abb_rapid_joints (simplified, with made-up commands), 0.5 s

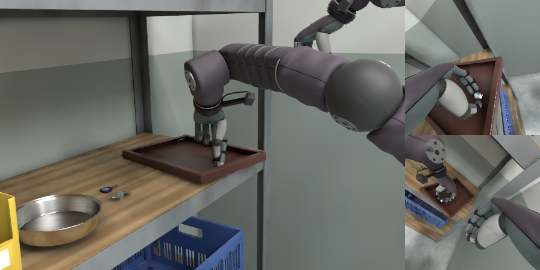R joints -60 6 -18 101 -41 61 52, 522 -48 205, 0 0 -100, 100 0 0, 0, tips 14 38 138, 21 47 141, 4 45 140, -13 47 136, -27 49 121. L joints 20 44 55 75 -33 57 -32, 695 98 19, 0 0 -100, -46 89 0, 25, tips 15 -23 139, 24 -63 141, 6 -63 140, -9 -32 70, -22 -32 63. Torso joints 371. Camera 179 945 341, 53 -81 -25, -84 -55 -2
T_ROB_R: MoveAbsJ [-59.6,5.9,-18.4,101.1,-41.3,61.2,51.6], v10, fine, tool0;
T_ROB_R: g_MoveTo 0.0;
T_ROB_R: Set_thumb [14.4,37.6,138.0];
T_ROB_R: Set_index [21.4,46.9,140.8];
T_ROB_R: Set_middle [3.8,44.7,140.3];
T_ROB_R: Set_ring [-12.6,46.5,136.2];
T_ROB_R: Set_little [-27.3,48.5,120.9];
T_ROB_L: MoveAbsJ [19.8,44.0,54.9,74.9,-33.1,57.5,-32.3], v10, fine, tool0;
T_ROB_L: g_MoveTo 24.8;
T_ROB_L: Set_thumb [14.7,-23.0,139.2];
T_ROB_L: Set_index [23.8,-62.9,140.7];
T_ROB_L: Set_middle [6.0,-62.5,140.2];
T_ROB_L: Set_ring [-8.9,-32.4,69.7];
T_ROB_L: Set_little [-22.2,-31.8,62.8];
Set_torso [371.1];

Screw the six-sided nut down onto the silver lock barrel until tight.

T_ROB_R: MoveAbsJ [-59.6,6.0,-18.5,101.1,-41.2,61.1,51.6], v10, fine, tool0;
T_ROB_R: g_MoveTo 0.5;
T_ROB_R: Set_thumb [15.2,38.5,137.9];
T_ROB_R: Set_index [21.0,44.8,139.8];
T_ROB_R: Set_middle [3.8,45.0,139.6];
T_ROB_R: Set_ring [-12.6,46.6,136.2];
T_ROB_R: Set_little [-27.2,48.6,120.9];
T_ROB_L: MoveAbsJ [4.4,29.6,28.1,93.4,-47.1,35.4,20.3], v300, fine, tool0;
T_ROB_L: g_MoveTo 27.2;
T_ROB_L: Set_thumb [15.6,-20.0,139.7];
T_ROB_L: Set_index [23.9,-62.8,140.7];
T_ROB_L: Set_middle [5.9,-62.2,140.1];
T_ROB_L: Set_ring [-8.9,-32.4,69.9];
T_ROB_L: Set_little [-22.2,-31.8,63.2];
